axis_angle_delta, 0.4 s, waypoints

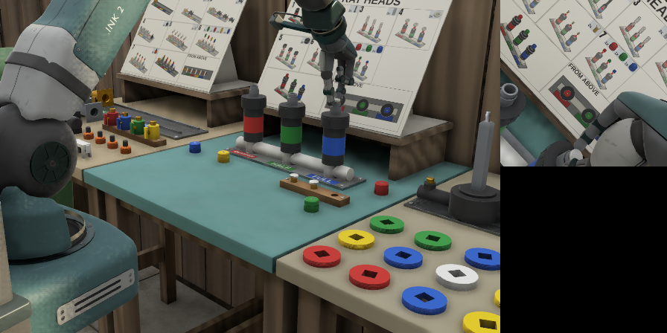R 724 -59 171, 0 0 -100, 99 -11 0, 7, tips 15 30 125, 16 59 126, 7 44 65. Base. Camera -337 -580 413, 78 53 -32, 57 -82 1

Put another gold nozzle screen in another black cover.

position: -3.2 -0.6 1.5; rotation: -0.06 0.04 -1.00 1.0; gripper: 2.3; thumb: 0.0 -0.8 -0.1; index: -0.1 1.3 -0.1; middle: 0.0 0.0 0.4
base: 0.0 0.0 0.0
